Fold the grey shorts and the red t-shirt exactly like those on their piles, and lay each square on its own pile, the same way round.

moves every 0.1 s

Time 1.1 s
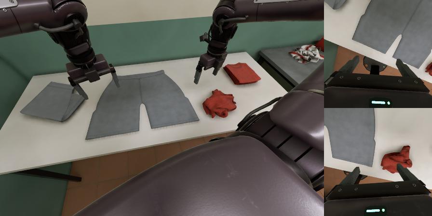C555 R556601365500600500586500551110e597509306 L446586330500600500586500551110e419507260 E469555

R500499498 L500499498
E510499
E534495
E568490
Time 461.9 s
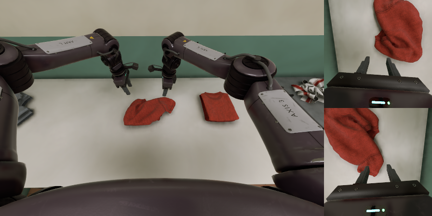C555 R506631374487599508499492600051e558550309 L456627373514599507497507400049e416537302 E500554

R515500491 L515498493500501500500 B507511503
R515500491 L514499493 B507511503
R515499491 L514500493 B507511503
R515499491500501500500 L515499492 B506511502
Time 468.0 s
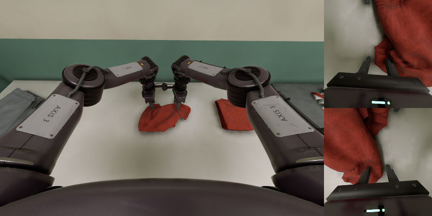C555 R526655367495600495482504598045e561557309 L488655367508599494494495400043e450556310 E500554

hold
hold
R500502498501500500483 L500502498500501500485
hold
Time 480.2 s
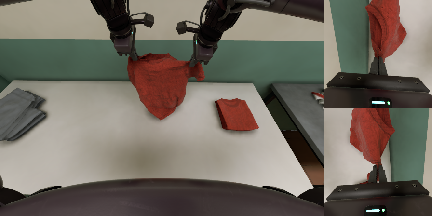C555 R533574361488592537506463593005e598510287 L476568365509593536495537407003e415504288 E500554

R500467504503499501500e495482490 L498465505503500500500e510482490
R500467505503499501500e495486492 L498465505504500501500
R500468505504499501500e495490495 L498466505504499501500e511487493
R501469505504500501500e495490495 L499468505504500500500e512484491
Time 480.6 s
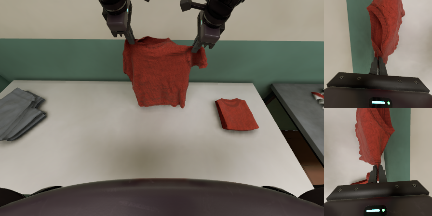C555 R533559364485590542505459591005e597504283 L475553367509591541495541409003e419497283 E500554

R501470505503500501500e493487494 L499470504503500500500e512486492
R500472504503499501500e491486493 L499471504503500500500
R500475504503499501500e492489495 L498474504503500501500
R500477504502500501500 L499477504503499500500
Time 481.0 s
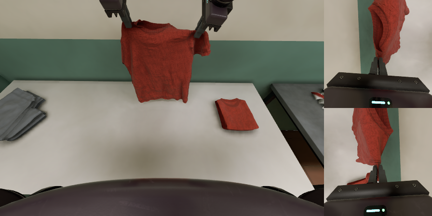C555 R534547366483588545505455589005e594498279 L475541370509589545495545411003e423491280 E500554

R500480504502500501500 L500481503502499500500
R500484502 L499485502502500500500
R500491500501500500500 L499491501
hold
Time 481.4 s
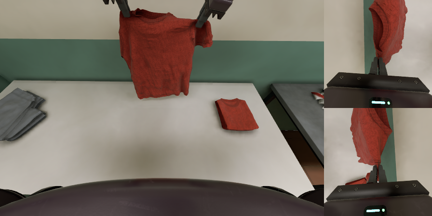C555 R534541368483587547506453588005e592496279 L474535371509588547495547412003e425490279 E500554

hold
hold
hold
hold
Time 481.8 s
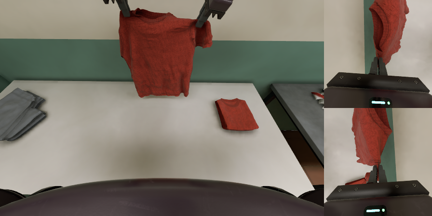C555 R534541368483587547506453588005e593496279 L474535371509588547495547412003e425490279 E500554

hold
R501500499 L499500499
hold
hold
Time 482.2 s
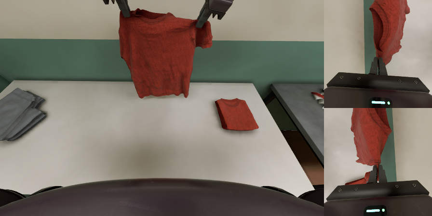C555 R534541368483587547506453588005e593497279 L474535372509588547495547412003e425490279 E500554

hold
hold
L500499498
hold
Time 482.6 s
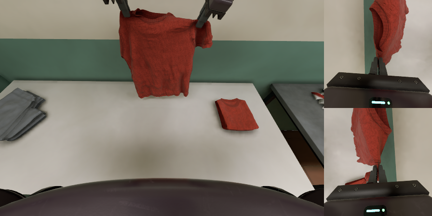C555 R534541368483587547506453588005e593497279 L474535372509588547495547412003e425490279 E500554

hold
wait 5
B500501502
B501503510
R499499498 B502506523
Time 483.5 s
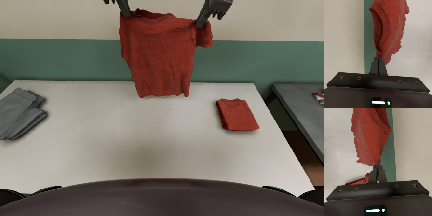C555 R534541368482586547506453588005e592497279 L474535372508588547495547412003e425490279 E500554

B504510537
B505513548
B505516558
B505518566
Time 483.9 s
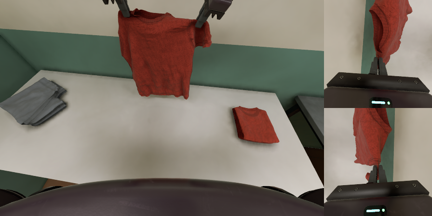C555 R533541368482587547506453588005e592497278 L474535372508588547495547412003e424490279 E500554

B506519571
B506520574
B506520574
B506519571
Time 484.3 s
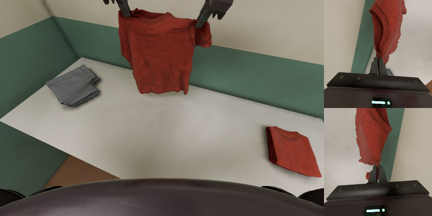C555 R534541368483587547506453588005e590497281 L474535371509588547495547412003e422490277 E500554

B506517565
B505516558
B504513549
B503510538
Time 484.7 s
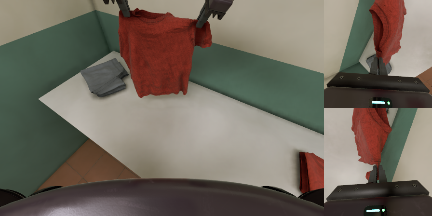C555 R534541368483587547506453588005e593496278 L475535371509588547495547412003e426490279 E500554

B502506525
B501503511
hold
hold
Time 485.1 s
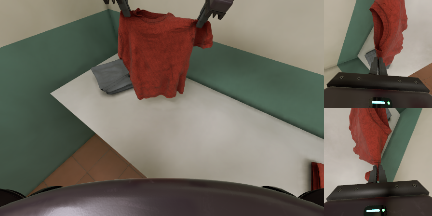C555 R534541368483587547506453588005e593497278 L475535371509588547495547412003e426490279 E500554

hold
hold
hold
hold
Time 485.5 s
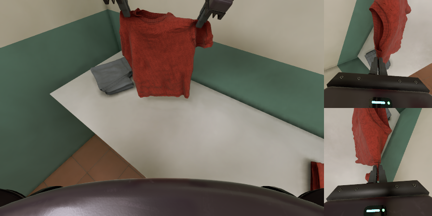C555 R534541368483586547506453588005e593497279 L474535372508588547495547412003e425490279 E500554

hold
hold
hold
hold
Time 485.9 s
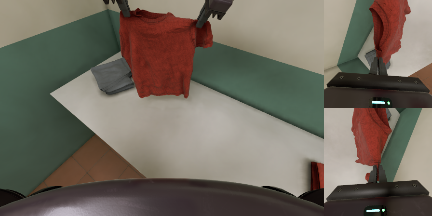C555 R534541368483586547506453588005e593497279 L474535372509588547495547412003e425490279 E500554

R500499510501499500500 L501499505501498500500
R501499523501497500500 L502500513501497500500
R502501530501496500500 L502501517501496500500
R502501532501496500500 L503501519501496500500
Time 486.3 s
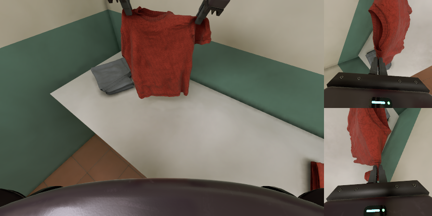C555 R534541377481586547502452588005e589498283 L475535377507587548498548412003e430491282 E500554

R501500532502495500500 L503500518502495501500
R501499532502495500500 L503500517502495501500
R502500532502495500500 L504501516502494500500
R502501533502494501500 L504501517502494500500
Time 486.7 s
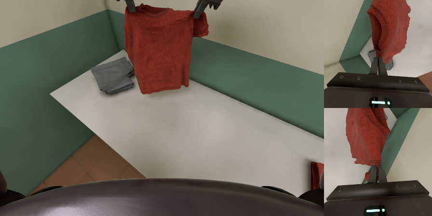C555 R535542392477585547496451587005e579500290 L477536385502586550505550414003e439493286 E500554

R502503533502494501500 L504503518502494500500
R503504532503494500500 L504503517502494500500
R503504529503494500500e463521519 L503504515502493500500
R502504526503494500500e464526519 L502504513503493501500
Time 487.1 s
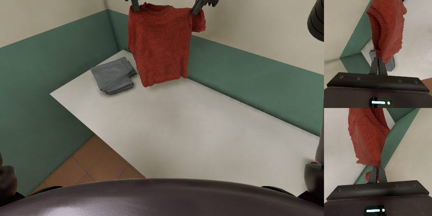C555 R536544406472584547488449585005e564507297 L479537393498585552513552415003e449497290 E500554

R501503521503493500500 L502505510503493501500
R501504516503493501500 L502506508502493500500
R501506511503493501500 L502507505502492500500
R502508506503493500500 L501508502502493501500
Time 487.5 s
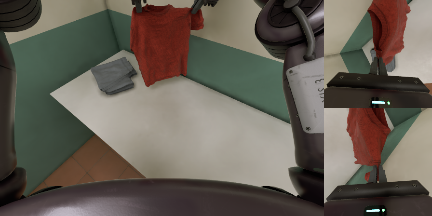C555 R537546415466582546479446581005e556517303 L481540398491584554521555419003e457501293 E500554

R502510500502495500500 L500510498502495500500
R501513495 L500513495501497500500
R501517491 L499517493
R502520489501500500500 L499521491
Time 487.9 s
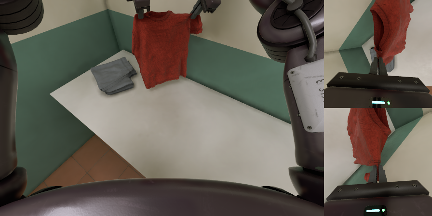C555 R537552416464581546475444579005e559518303 L481546397488583555525556421003e454502294 E500554

R503522488 L501521489
R504521486 L503521487
R505520482 L504520484e488500500
R506520479 L505519480
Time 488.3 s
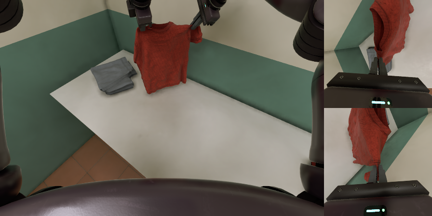C555 R539561412464581546475444579005e575516300 L482555393488583555525556421003e446501294 E500554

R506519476 L506518477
R506519475 L506519475
R506519476 L505520475
R505520477 L505520476
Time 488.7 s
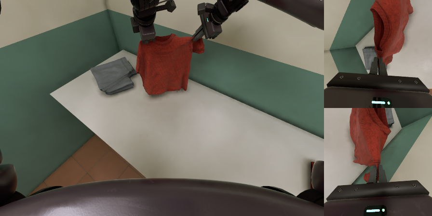C555 R542570401464581547475444579005e591518295 L485564383488582555525556421003e440501293 E500554

R505520478 L505520477
R505519478499500500500 L506519478499500499500
R506519478498500499500 L506519478
R506519478 L505518478499500500500e500503501
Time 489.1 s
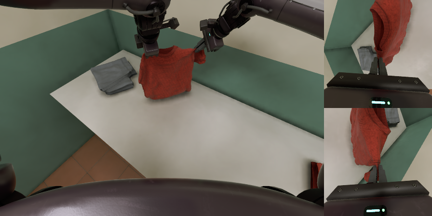C555 R545579392464582546475445580005e601521291 L488573374489583555525556421003e436502294 E500554

R506518479 L505518478498500500500e501502501
R506517479499499500500 L505517478
R505516480498499500500 L505517479499500499500
R504516481 L505517480499500499500
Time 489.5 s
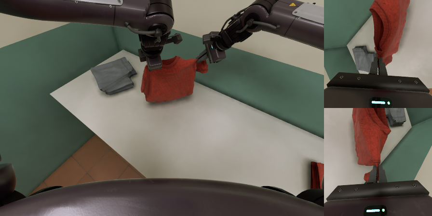C555 R547587384464582544475446580005e608524286 L491581365489584553525554420003e435503295 E500554

R504516481 L504516481
R504515482 L504515482
R504514483e508504493 L504515482
R504513484 L504514483
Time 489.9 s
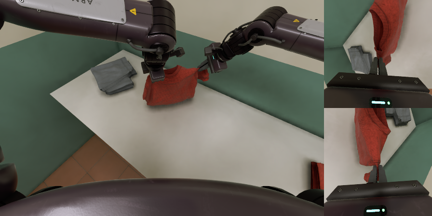C555 R550595376464583543475447581005e613527282 L493588357489584553525553419003e436504296 E500554

R504512485 L503513484
R504513485 L503512485
R503511486 L503511486
R503510488 L503511486
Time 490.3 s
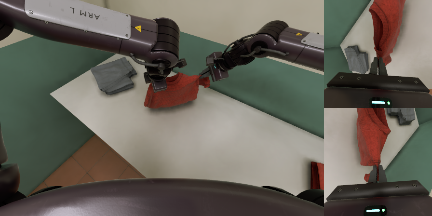C555 R551600370464583544475447581005e617530278 L495594351489584553525553419003e437506297 E500554

R502509489 L502510487e507502502
R502508489 L502509488
R502507490 L502508490
R501506491 L501507491
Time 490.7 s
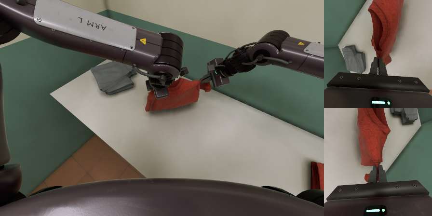C555 R553604366464583544475446581005e620532275 L497598346489584552525553419003e439507298 E500554

R500504494 L500503494
L499500497
hold
hold
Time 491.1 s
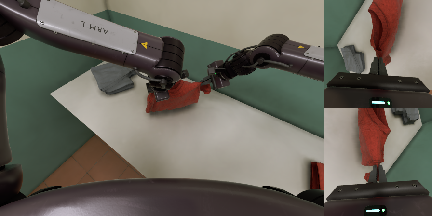C555 R553606365464583543475447581005e620533274 L497600345489585552525553419003e440507298 E500554

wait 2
R499498500 L498499499
hold
R499498499
hold
L499499499
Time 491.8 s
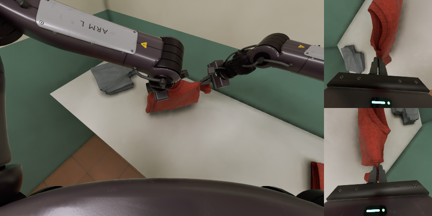C555 R553605365464583543475447581005e620533274 L497599345489584552525553419003e440507298 E500554

hold
R499499499
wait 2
R499499499 L498499499
R498499500 L498499500 B498499501
R498499501 L498499502 B497498501
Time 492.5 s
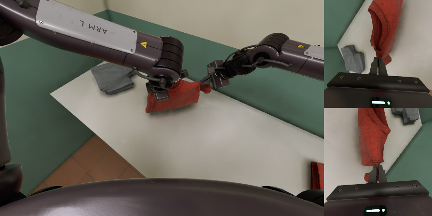C555 R553605365464583543475447581005e620533274 L497599346489585552525553419003e440507298 E500554

R498498502500501499500 L497499502 B496497501
R498498503 L497499503500500500500 B495496502
R497499504 L496500505 B494495503
R496500504500500500500 L496500505 B494495503
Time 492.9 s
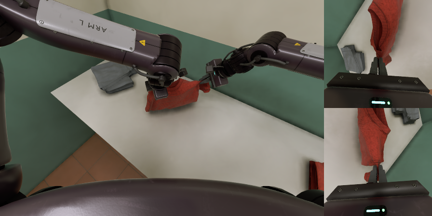C555 R552605367465583544475447581005e619532276 L496599347489585552525553419003e439508298 E500554

R496499505 L496499506500501500500 B493494502
R496499506500501500500 L495499508 B492494503
R496499506 L495499508 B490493504
R496499507 L495499508 B490492504
